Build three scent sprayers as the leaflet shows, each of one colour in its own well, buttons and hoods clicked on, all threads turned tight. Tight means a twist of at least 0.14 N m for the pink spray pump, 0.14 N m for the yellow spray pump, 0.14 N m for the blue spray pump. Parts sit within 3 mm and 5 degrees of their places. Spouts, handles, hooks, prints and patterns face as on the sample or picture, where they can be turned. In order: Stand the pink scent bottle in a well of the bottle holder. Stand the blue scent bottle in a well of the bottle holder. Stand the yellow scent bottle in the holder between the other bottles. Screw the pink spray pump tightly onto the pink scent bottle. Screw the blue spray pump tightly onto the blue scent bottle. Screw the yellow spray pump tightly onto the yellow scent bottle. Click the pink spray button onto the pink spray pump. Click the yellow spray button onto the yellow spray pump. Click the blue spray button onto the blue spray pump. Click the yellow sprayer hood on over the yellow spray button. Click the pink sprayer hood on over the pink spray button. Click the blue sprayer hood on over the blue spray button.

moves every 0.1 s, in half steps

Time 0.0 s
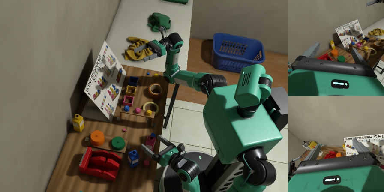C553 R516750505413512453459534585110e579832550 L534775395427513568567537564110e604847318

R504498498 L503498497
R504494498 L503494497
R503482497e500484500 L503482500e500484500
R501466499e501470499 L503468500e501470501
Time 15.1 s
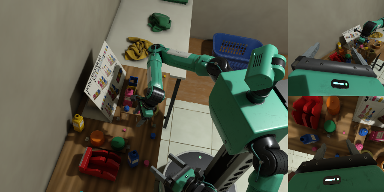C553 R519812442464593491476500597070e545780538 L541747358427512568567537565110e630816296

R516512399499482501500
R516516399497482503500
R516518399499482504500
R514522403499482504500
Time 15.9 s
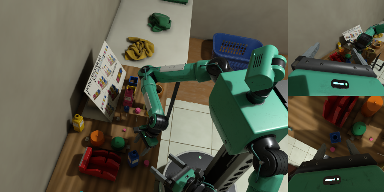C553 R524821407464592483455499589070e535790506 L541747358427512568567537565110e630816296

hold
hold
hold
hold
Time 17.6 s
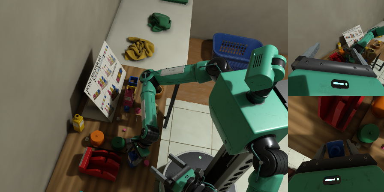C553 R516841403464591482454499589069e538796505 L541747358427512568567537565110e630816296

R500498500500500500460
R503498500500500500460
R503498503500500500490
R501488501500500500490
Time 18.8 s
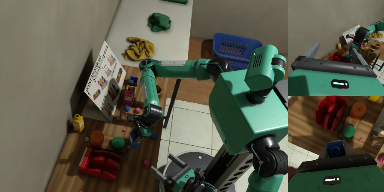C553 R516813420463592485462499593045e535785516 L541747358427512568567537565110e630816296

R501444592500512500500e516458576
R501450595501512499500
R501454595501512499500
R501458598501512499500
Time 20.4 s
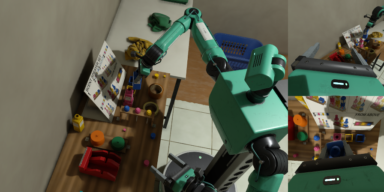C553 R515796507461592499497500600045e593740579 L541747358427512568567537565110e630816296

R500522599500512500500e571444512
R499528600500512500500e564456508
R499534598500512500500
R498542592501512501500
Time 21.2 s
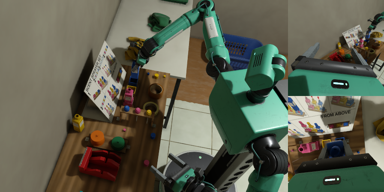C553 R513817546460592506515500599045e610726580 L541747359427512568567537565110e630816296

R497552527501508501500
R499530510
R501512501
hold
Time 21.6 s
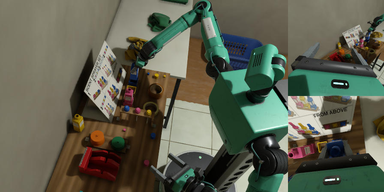C553 R512823548460591507517500598045e607728580 L541747359427513568567537565110e630816296

hold
hold
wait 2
R503494497
hold
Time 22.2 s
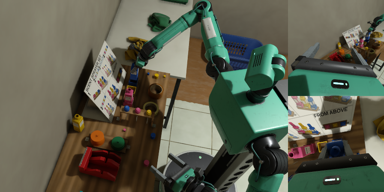C553 R512822548460591507517500598045e607728580 L541747359427513568567537565110e630816296

hold
hold
R503512500
R503524500
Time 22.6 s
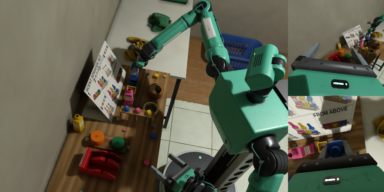C553 R512824548460591507517500598045e607728580 L541747358427512568567537565110e630816296

R503532500
R501534499
R503534497
R504534498
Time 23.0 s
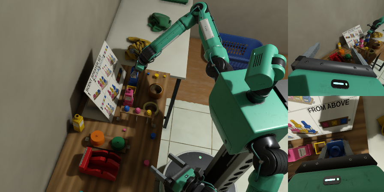C553 R512832548460591508517499599045e604731580 L541747359427513568567537565110e630816296

R503530497
R503524497
R504512498
hold
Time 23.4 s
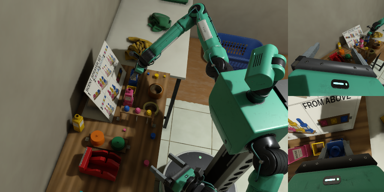C553 R512837548460591507517499599045e601733580 L541747359427513568567537565110e630816296

hold
R503498500499500499525
hold
R501498499
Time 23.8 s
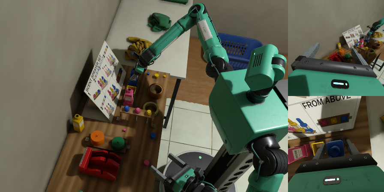C553 R512837548460591507517500599070e601733580 L541747359427513568567537565110e630816296

hold
R504488498
R507470498
R514446497
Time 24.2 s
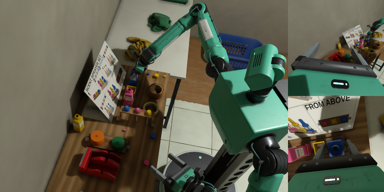C553 R513833548460591507517500599070e603731580 L541747359427513568567537565110e630816296

R520424494
R518410481501502501500e538472500
R513414460501504501500e528490502
R503428439501504501500
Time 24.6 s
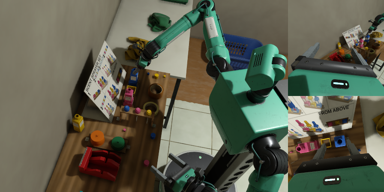C553 R516815542460591508519500598070e610726580 L542747358427512568567537565110e630816296

R491444422500506500500
R481458413500506500500
R473466409501506501500
R469472410501506501500
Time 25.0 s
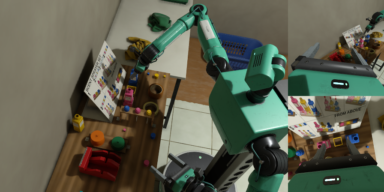C553 R511807523460591511524499597070e601734580 L541747358427513568567537565110e630816296

R463478408500504503500
R458484411500504503500
R454488412499506501500
R451490412500506500500
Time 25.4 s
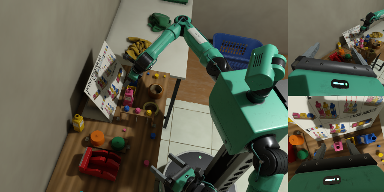C553 R501804504459591512527500596070e581751574 L541747359427513568567537565110e630816296

R448490415501506501500
R445494418500506503500e403558431
R444496420500506503500e410544429
R440498421500504503500e416542423
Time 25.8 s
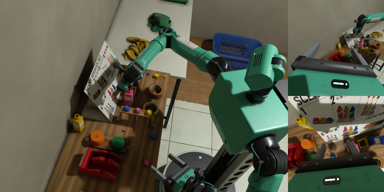C553 R488803486459590514531499595070e560764560 L541747358427513568567537565110e630816296

R438502423500504503500e423540419
R436504425500506503500e428532416
R433508426501506501500
R430510428500504503500
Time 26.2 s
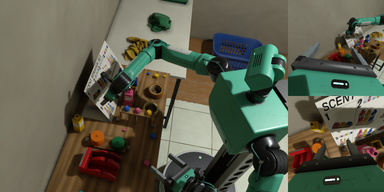C553 R474805470459590516535499594070e544771542 L541747358427513568567537565110e630815296

R430514431500504503500
R427518437500506503500
R426526441500506503500
R428536448500504503500
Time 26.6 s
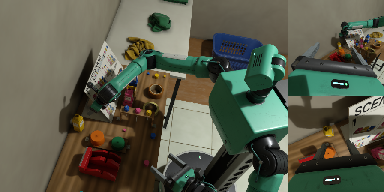C553 R457810456459589518539499592070e534774524 L541747358427512568567537565110e630815296

R434546457500504503500
R448546473499504501500
R467542488
R486528500500502503500
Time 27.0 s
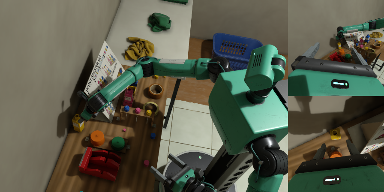C553 R447819451459589520541499591070e530777512 L541747358427512568567537565110e630815296

R497512503
hold
hold
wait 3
R503498503
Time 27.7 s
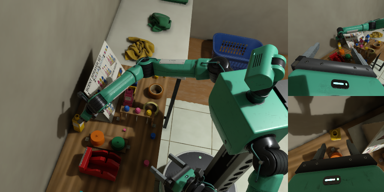C553 R447820451458589520542499591070e530778511 L541747358427512568567537565110e630816296

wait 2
R501498501
hold
R501500501
R497512503500498500500
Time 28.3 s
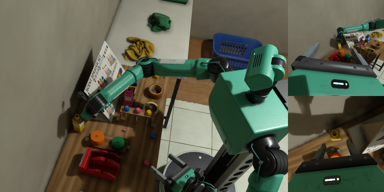C553 R447821451458589520541499591070e530778512 L541747358427512568567537565110e630816296

R489528506
R479548510500498500500
R472560512500496500500
R474558513
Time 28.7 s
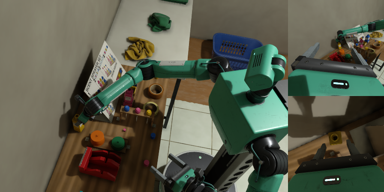C553 R442832454458589519539499592070e531780510 L541747358427512568567537565110e630816296

R478552512
R485540508499500501500
R489526506
R494512503
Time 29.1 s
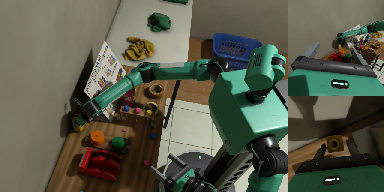C553 R438840455458589519539499592070e531783507 L541747358427512568567537565110e630815296

hold
hold
hold
hold
R501496501500500500460
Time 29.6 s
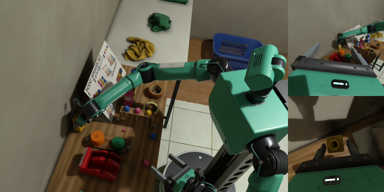C553 R438840455458589519539499592066e531783507 L541747358427512568567537565110e630816296

R501496501500500500460
R503498500500500500460
R503498500500500500490
R503496500500500500490
R501480501500500500490
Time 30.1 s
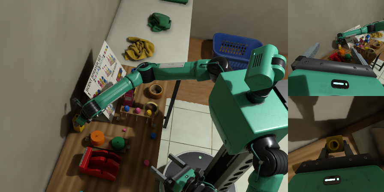C553 R438840455458589519539499592045e531783507 L541747358427512568567537565110e630816296

R501460501
R501434501
R504412501
R507398504500498500500
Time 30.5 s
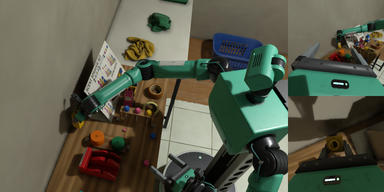C553 R438827455458589519539499592045e530778509 L541747358427512568567537565110e630816296

R514394505500496500500
R527396509500496500500
R540398516500496500500
R554408521500496500500
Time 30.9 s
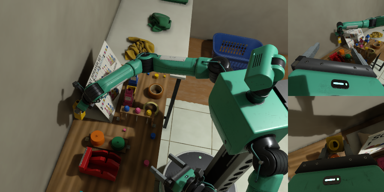C553 R443805457457589517536500593045e529770516 L541747358427512568567537565110e630816296

R564416525500496500500
R572422529501496499500
R576430530500496497500
R580436535499496499500
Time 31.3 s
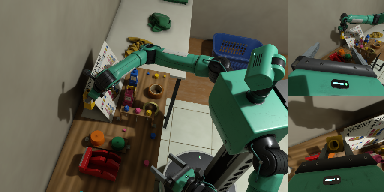C553 R458789462457589516533500594045e533765527 L541747358427512568567537565110e630816296

R583440540500496500500
R586448543501496499500
R588454544501496499500e534466560
R589458548e544456572
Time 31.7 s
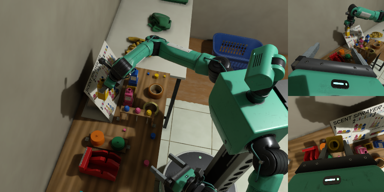C553 R476777471456589514530500595045e540760541 L541747358427512568567537565110e630816296

R591464553500496500500e552464571
R591472555500496497500e557476568
R589480560500496497500
R585486564
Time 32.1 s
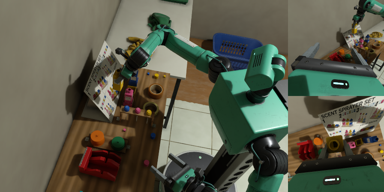C553 R494771483456589513528500596045e553753556 L541747358427512568567537565110e630816296

R584494568501496499500
R580506573501496499500
R571518576500496500500
R560532579499496499500
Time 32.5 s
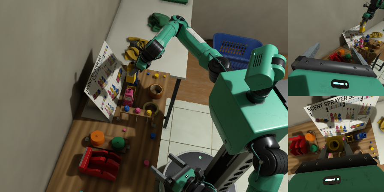C553 R511772499456589512525500597045e576747572 L541747358427512568567537565110e630816296

R549546579499496499500
R532560574500496500500
R519572567500496500500
R503582558500496500500
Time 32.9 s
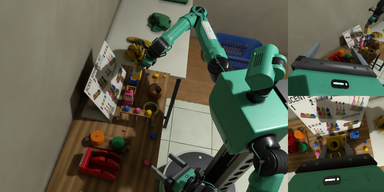C553 R518785515456589510522500598045e602736580 L542747359427512568567537565110e630816296

R494590550500496500500
R488594539500496500500
R485596530500496500500
R482596522500496500500
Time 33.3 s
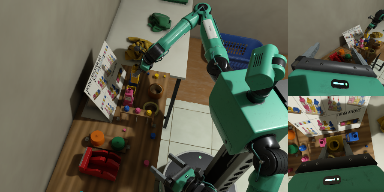C553 R515806524456589509519500598045e605733581 L541747358427512568567537565110e630816296

R483590515
R489570506499498501500
R493546502
R499522499
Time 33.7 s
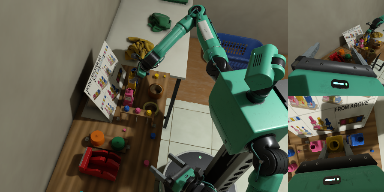C553 R512822527455589508517500599045e600736580 L541747359427513568567537565110e630816296

hold
hold
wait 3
R503496497
hold
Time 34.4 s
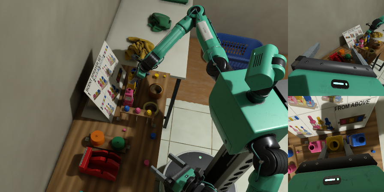C553 R512823527455589508517500599045e600736580 L541747359427513568567537565110e630816296

R503496497
hold
hold
R500510500
R500526500
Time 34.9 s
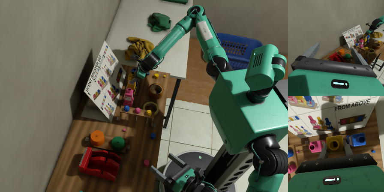C553 R512823526455589508517500599045e599737580 L541747358427512568567537565110e630816296

R501534501
R503534500
R501534499
R503534497
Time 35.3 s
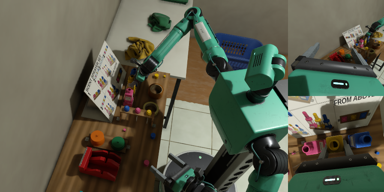C553 R512831527455589508517500599045e596739579 L541747359427513568567537565110e630816296

R504530498
R503524500
R503514500
hold
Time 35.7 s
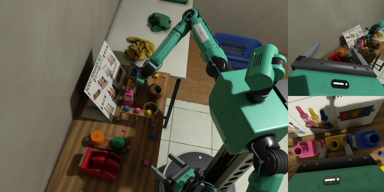C553 R512837527455589508517500599045e594741579 L541747358427512568567537565110e630816296

hold
hold
R503500500500500500524
hold
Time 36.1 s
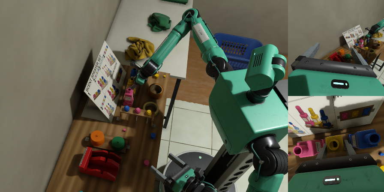C553 R512837527455589508517500599066e594742579 L541747358427512568567537565110e630816296

R501498499
hold
R504486498
R510470498
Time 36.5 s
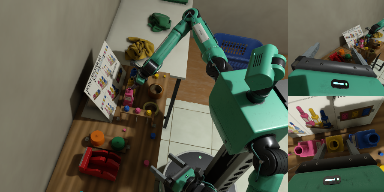C553 R512835527455589508517500599069e594741579 L541747359427513568567537565110e630816296

R514448497501496499500
R520426494504492498500
R521424487510478495500
R519436474518460490500
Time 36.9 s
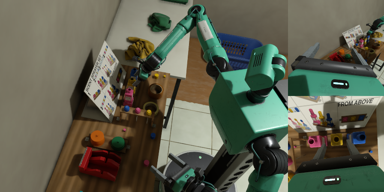C553 R516821525457590507505494600069e600735580 L542747359427512568567537565110e630816296

R516454460524446484500
R511466450525438482500
R510472446524436484500
R510476443522436482500
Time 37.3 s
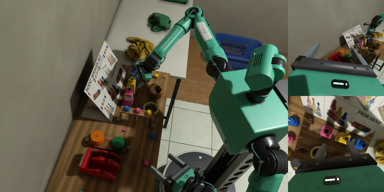C553 R518814514466594506460479589069e596738579 L541747358427513568567537565110e630816296

R511480442521434484500
R510484440518434484500
R508486439518434484500
R507488440515434484500
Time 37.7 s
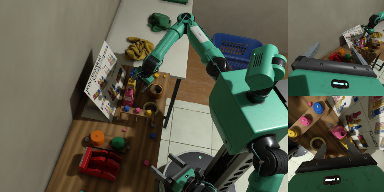C553 R519811501475597505420477555069e585747576 L541747358427512568567537565110e630816296

R507490438514432485500e437538471
R507492438512432484500e434536465
R507494438511432486500e435534464
R508500439508432486500
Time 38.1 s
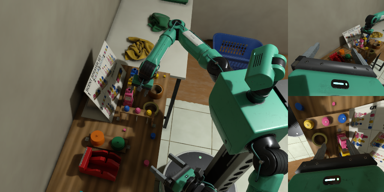C553 R520810487485599503401485507069e572755570 L541747358427512568567537565110e630816296

R508502439508432486500
R507506438505432486500
R505514442502432486500
R506524450501434487500
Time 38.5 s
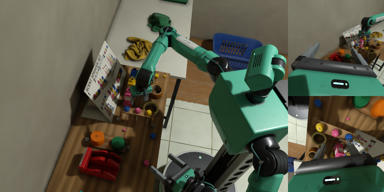C553 R521813475495600501410496457069e560762561 L541747358427512568567537565110e630816296

R506530464501444490500
R505526483501460493500
R503516494498476496500
R504506498
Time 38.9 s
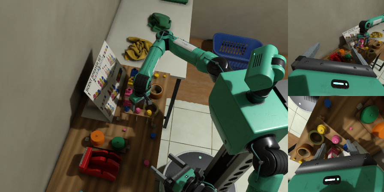C553 R522818471500600500424500435069e557766557 L541747358427512568567537565110e630816296

hold
R503500500
hold
hold
hold
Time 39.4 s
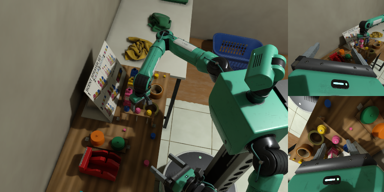C553 R522818471500600500424500435069e557766557 L541747358427512568567537565110e630816296

hold
hold
R501510501500500500481
R501524501
R503534500
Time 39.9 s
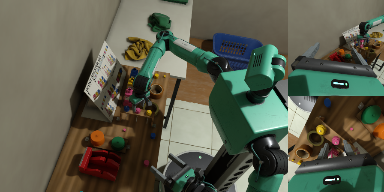C553 R522822471500600500424500435050e557766557 L541747358427512568567537565110e630816296

R503538500
R501534499
R503524500
R503512500
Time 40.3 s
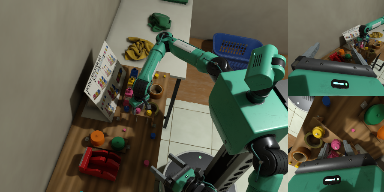C553 R522829471500600500424500435050e558769557 L541747358427512568567537565110e630816296

hold
hold
hold
R501498499500500500460
R501498499500500500460
